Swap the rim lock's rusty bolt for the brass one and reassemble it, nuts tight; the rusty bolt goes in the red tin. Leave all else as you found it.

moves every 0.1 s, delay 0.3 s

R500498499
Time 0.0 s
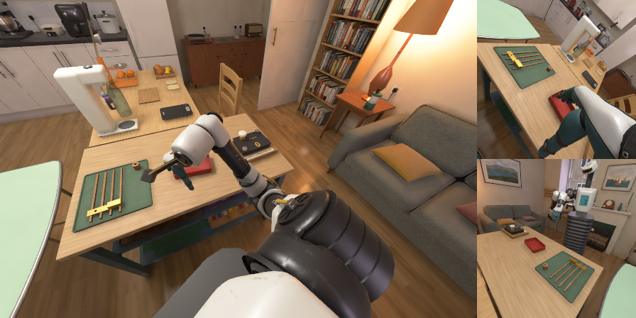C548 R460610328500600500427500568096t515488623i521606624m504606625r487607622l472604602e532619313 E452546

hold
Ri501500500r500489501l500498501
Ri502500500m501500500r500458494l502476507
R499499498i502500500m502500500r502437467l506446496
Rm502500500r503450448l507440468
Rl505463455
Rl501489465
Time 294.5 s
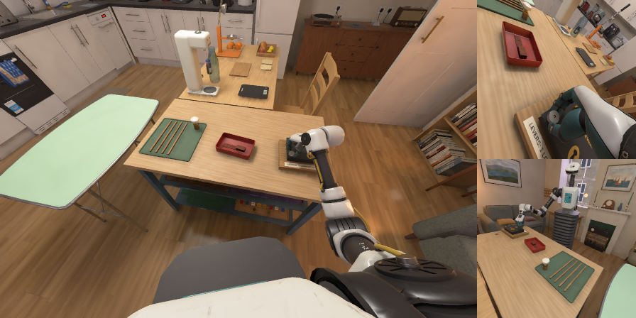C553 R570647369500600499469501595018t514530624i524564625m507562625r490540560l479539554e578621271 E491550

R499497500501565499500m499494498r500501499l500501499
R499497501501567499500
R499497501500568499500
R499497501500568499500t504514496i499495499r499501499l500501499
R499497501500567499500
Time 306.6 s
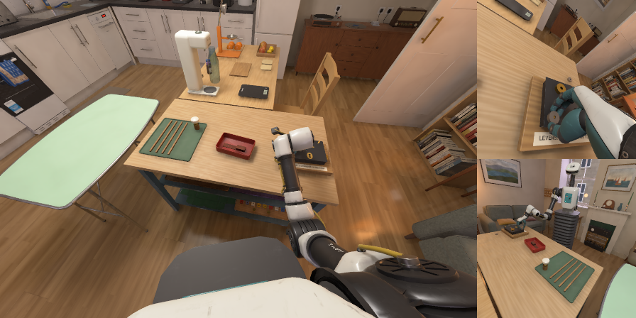C553 R570647369500600501554499584018t514529624i524563624m506562624r490543556l478542551e555626273 E491550

R499497501499511500500
R499497501499523500500
R499497501500531500500
R499497501500530500500
R499497501500520500500
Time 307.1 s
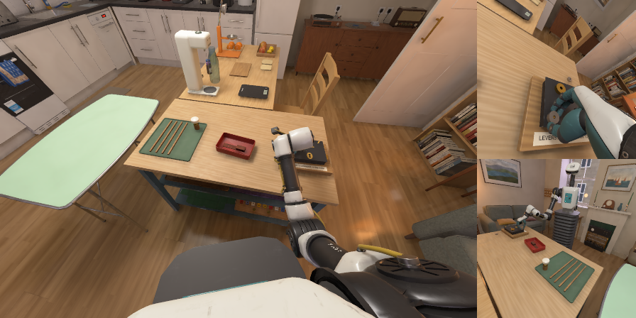C553 R570647369500600501557499582019t516529624i523564625m506562624r490543556l478542551e554626273 E491550

hold
hold
hold
hold
R499497501499512500500
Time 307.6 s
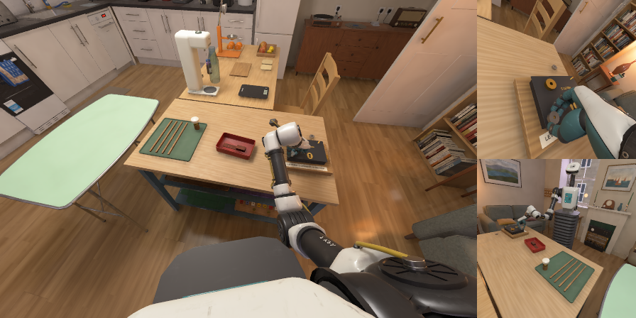C553 R571647369500600501583499556019t515529624i523563625m506562624r490543556l478542551e547624278 E491550

R499497501499523500500
R499497501499531500500t503517495m500496499
R500497501500530500500
R500497500500521500500
R500497500
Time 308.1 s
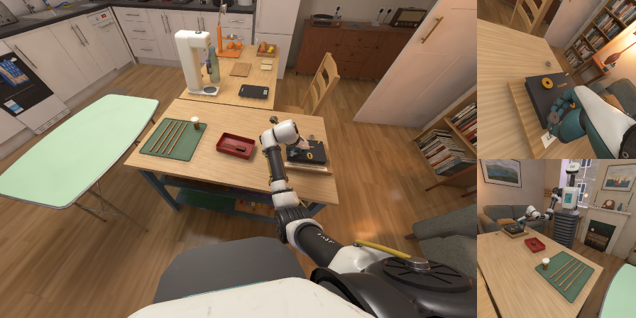C553 R570647369500600500592500539019t515529624i523563625m506562624r490543556l478542551e545622281 E491550

hold
hold
hold
R500497500499511500500
R500497500499523500500
R500497500499531500500
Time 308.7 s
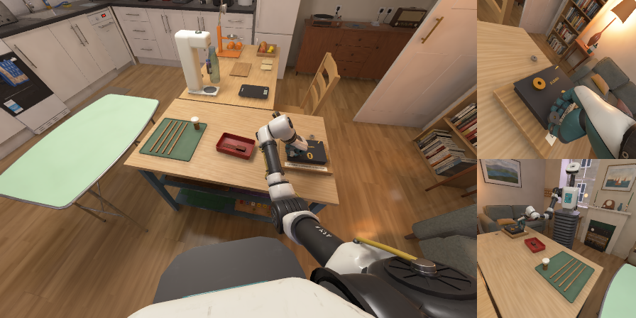C553 R570647369500600501599500517019t514529624i523563625m506563625r490543556l478542551e543618286 E491550

R500497500500530500500
R500497500500520500500t507516495m500494497
hold
R501497499499503501500
hold
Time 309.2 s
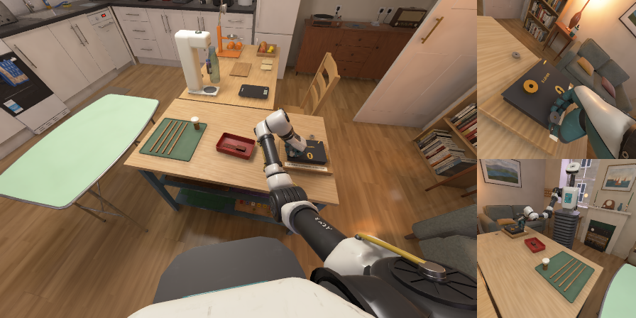C553 R570647369501600501599499484018t512530624i523563625m506563625r490543556l478542551e541612293 E491550

Rt509516495i499494498
hold
hold
Rt504508498i499497499m500497499
Rt499500500i500501500m500500501
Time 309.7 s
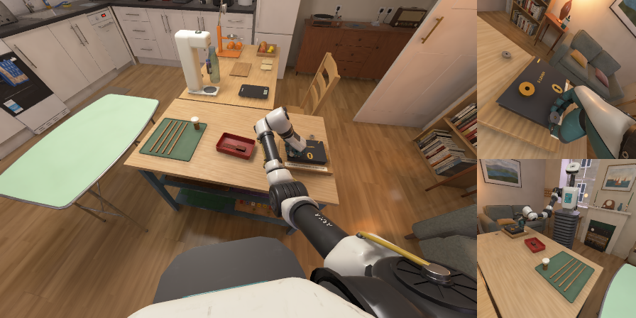C553 R571647369500600501597500476018t513530624i523563625m506563625r490543556l478542551e541610295 E491550

Rt499498500i500503500m500502500
R500498499499496500500t500497500i500505500m500504500
R499498499499476500500t501497499m500505499
R498499498499453500500t501498500i500502500
R499499497499438500500r500499501l500500501
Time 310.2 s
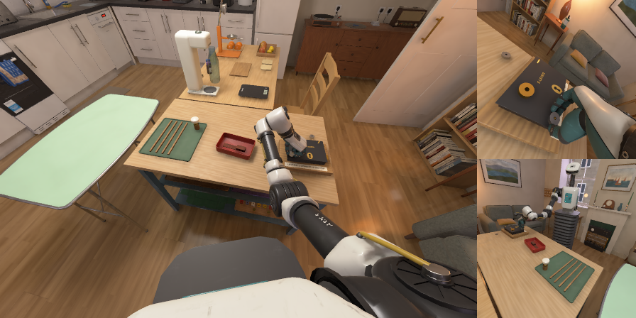C553 R571647369501600501597500476023t512527624i523565624m505565625r490543556l478542551e541610295 E491550

R500498498500434500500t501499501i500501501m500502501r500498504l500498504
R500498499500434500500i500502501r500499503l500499503
R499498499500434500500t502499500m501501500r500499506l501498505
R499498499500435500500i500501500l501500503
R499498499500437500500r500500504l500501503
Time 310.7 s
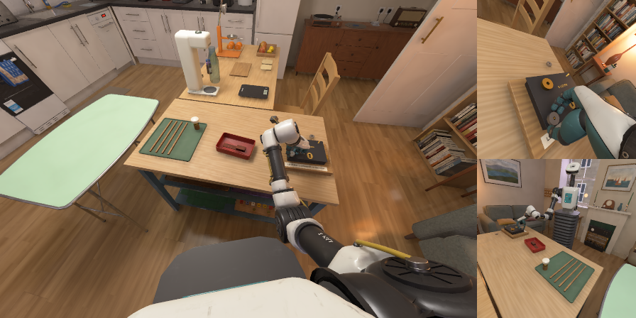C553 R571647369500600500584500554030t513524624i524569625m506570625r490542558l478541553e546622281 E491550

R498498500500438500500r500500502l500500502
R498499499500439501500r500500502
R499498499500440501500
R500498499499440501500r500499501l501500501
R500498499499440501500r500499501l501500501
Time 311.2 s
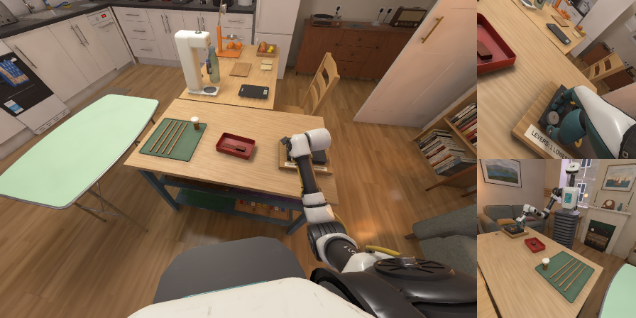C553 R570647370502600500495500600032t515523624i524570625m506570625r490541564l478540558e568625270 E491550

R499498500499440501500
R499497499499441502500t500504500i500495500m500496500l500499501
R499496500499443501500
R499497499500447501500t500504500i500495500m500496500
R498497498500463500500t500503501i500499500m500496501
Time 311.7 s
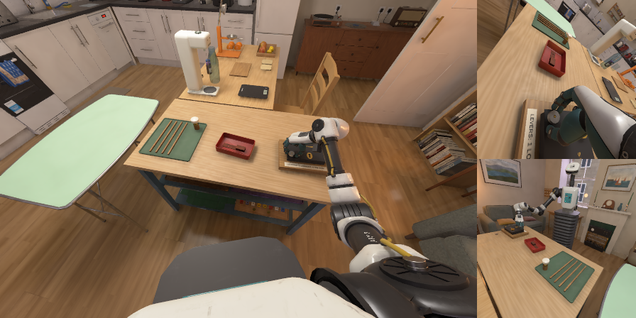C553 R570647370502600500414501551032t515523624i524570625m506570625r490540566l479540559e583613280 E491550

R499497498500481500500t500503501m500496501
Rt500499500m500495500
Rt500504499i500497500m500498499l501500499
Rt500510497i499494499m500496498r500500498l501501498
Rt501515496i499492498m499494497r500500497l501500497
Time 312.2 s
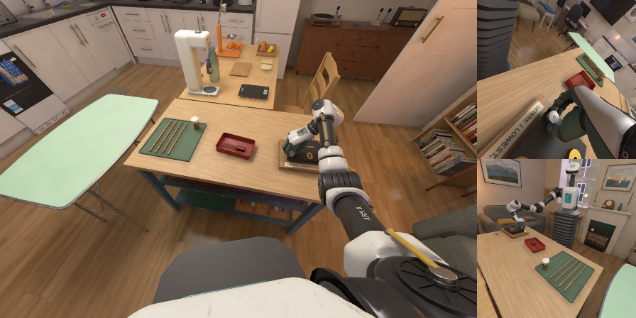C553 R570647369500600500400500492023t515528625i524566626m506564626r490540566l478539560e575601298 E491550

Rt501515496m499493497r500500497l501500497
Rt501511497i499494498m500494497r500500497l501500497
Rr500500497
R499498499500507500500r500500497l500500498
R500498499500525500500r500500497l500500498
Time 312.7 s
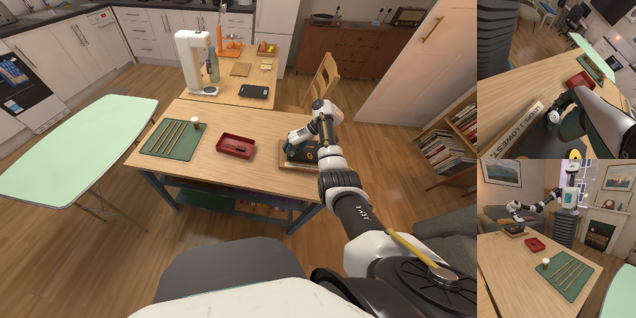C553 R570647369500600500400500491020t515530624i524564626m506564625r490540562l479539556e574600299 E491550

R500498498500535500500
R499497498501527500500t501512496i499494498r500501498l500501498
Rt504513496i499493498m499491497r500501498
Rt506515496i499493498m499490496l500501498
Rr500501499l500501499
Ri498493498m500492497l500501499
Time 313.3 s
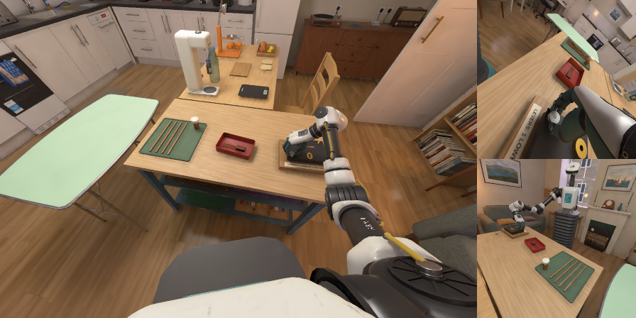C553 R570647369500600500403500524019t512530624i524564625m507565625r490540559l479540553e580607290 E491550

Rr500501499
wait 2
R499497499500512500500t506515495r499502499
R499497499500523500500
R499497499501531501500
R499497500501530501500
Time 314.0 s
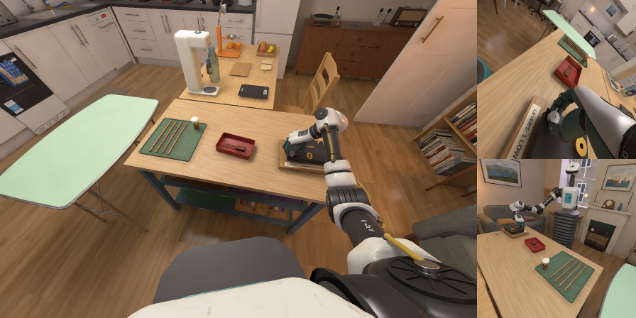C553 R570647369500600500403500526018t513530624i525563625m506563625r490542556l478541551e580608289 E491550

R499497500501521500500t508515495i498492497
hold
hold
Rm499495498
hold
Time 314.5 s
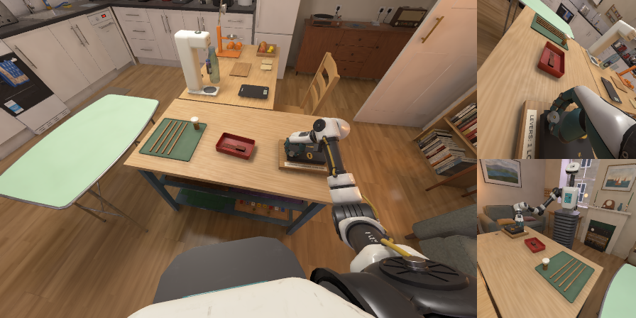C553 R570647369500600500420500559018t512530624i525564625m506563625r490543556l478541551e584613279 E491550

hold
R499498498500512500500t509516496i498491498m500496499
R499498498500523500500
R498498498500531500500
R498498498500530500500
R498498498500521500500
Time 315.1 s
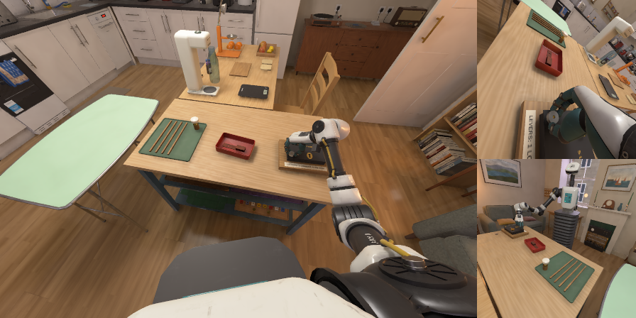C553 R570647369500600501424500565017t513530624i524564625m506561624r490543556l478541551e583614278 E491550

Rt512516495i497491497m500495498
hold
hold
hold
Rt507508498i499495498m500498499
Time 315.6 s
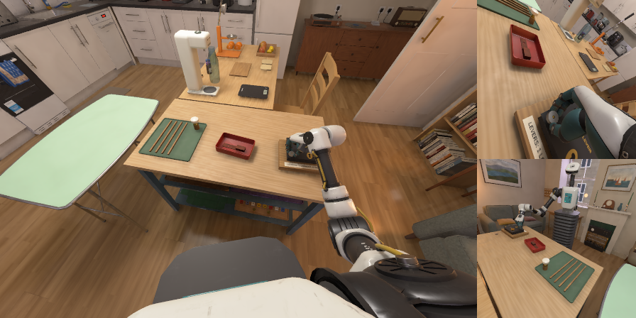C553 R570647369500600501454499589016t511531624i524563625m506562625r490543556l478541551e581619272 E491550

Rt501500500i501500500m500499500
Rt500498500i500502500m500502500
Rt501496500i500504500m500504500
Rt502491500i500509500m500511500r500499502l500499501
Rt504491500m500510500r501496503l501497503
Rt504494500m500506500r500499505l501498505
Rt503499500r500499503
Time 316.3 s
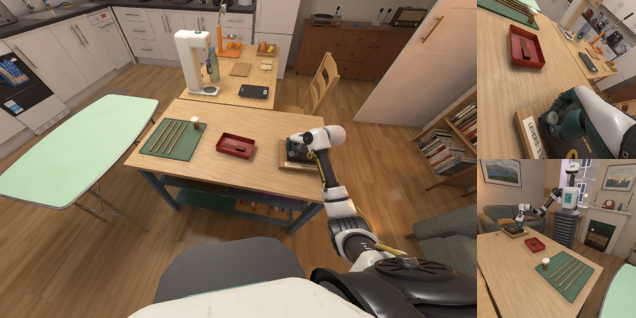C553 R570647369500600501454499589022t510528624i524566625m506564625r490543556l478541551e581619272 E491550

Ri499500500r500501505
Rl500500502
Rr500501503
Rr500500502l500500502
hold
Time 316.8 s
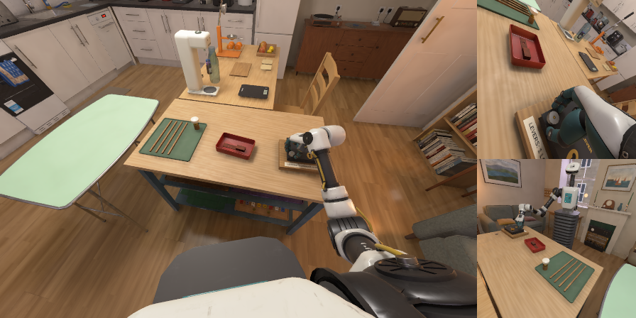C553 R570647369500600501454500589038t514520624i524573625m506573625r490541561l479539556e581619272 E491550

Rt500504500i500495500m500495500r500499502l501500502
hold
Ri500495500m500495500
Rt500503500i500495500m500495500
Ri500495500m500495500
Rt500503500i500495500m500495500
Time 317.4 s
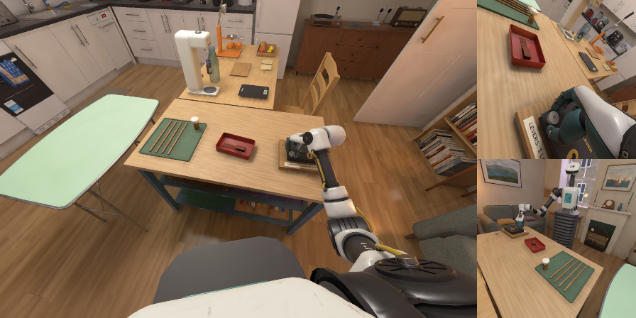C553 R570647369500600500454500589030t515524624i523569625m506569625r490540566l479539559e581619272 E491550

Rt500503500i500495500m500495500
Rt500503501i500500499m501500500
Rt500503500i500497499m500498499
Rt501510497i499494498m500495497r500500497l500500498
Rt502516495i499490498m499491497
Rt502517495i498490497m500491496r500500497l501500497
R499498499500502500500t501517495i498489497m500490497r500500497
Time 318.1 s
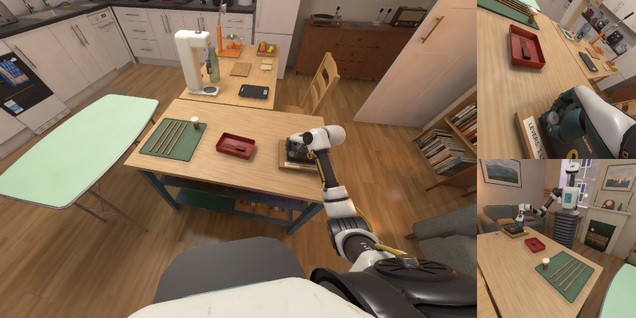C553 R570647369500600501454500589021t515527625i524564625m506563625r490540566l479539559e581619272 E491550

R499498499500512500500r500500497l501501497
R499498499500523500500r500500497
R499498499500530500500r500500497l500500498
R500498499500529500500t504518495i499491497r500500497l500500498
R500498499500520500500
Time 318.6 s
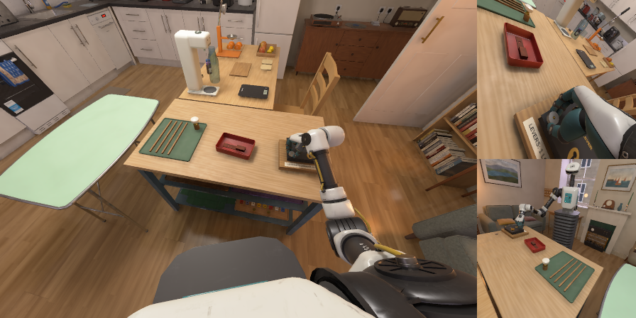C553 R570647369500600500458500591019t515528624i524562625m506562625r490540562l479539556e580620271 E491550

Rt508517495m499490495r500501498l500501498
hold
R500498499500500499500t510517495
Rt511517495i497492497m500491496r499501499l500501499
hold
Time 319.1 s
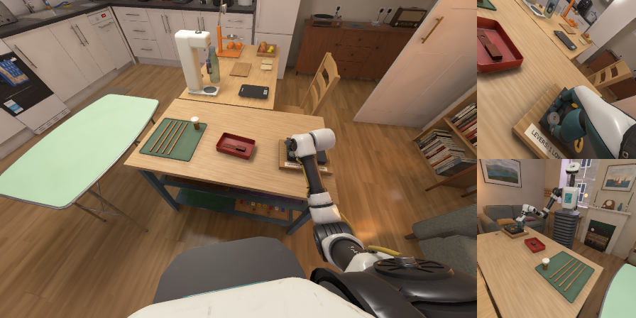C553 R570647369499600500494500600017t510529624i525561625m506562625r491541558l479540552e572624269 E491550

hold
Rt506509498i498495498m500495498
Rt499500500i500499500m499500500r501500500
Rt499498500i501501500m499502500
Rt499496500i501503500m500505500
R499498499t502491500i500510500m500511500r500499502l500499502
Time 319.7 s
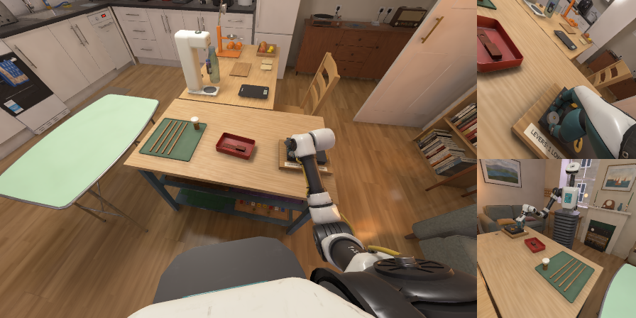C553 R570647369500600500494500600018t511529624i525563625m507561625r490542557l478541551e572624270 E491550

Rt503493500i499510499r500497503l501497503
Rt504496500i499506500m500506500r499499506l500498505
Ri499502500r499500504l500499503
Rr500500503l500500502
Rr500500502l501500502
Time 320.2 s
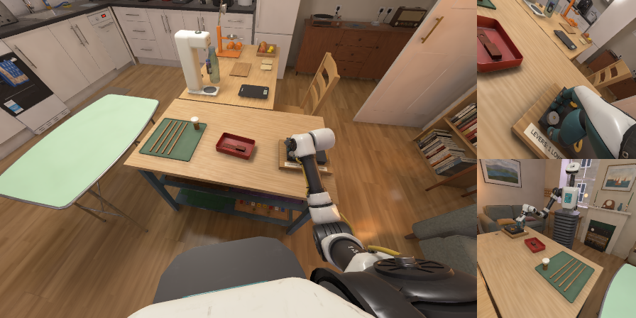C553 R570647369500600500494500600037t512520624i525572625m506572625r491540559l479539553e571624270 E491550

Rr500500502
Rr500500502l500500502
Rr500500502l500500502
R499497499
R499488499
R499478499l500500501
R499472499
R499474499
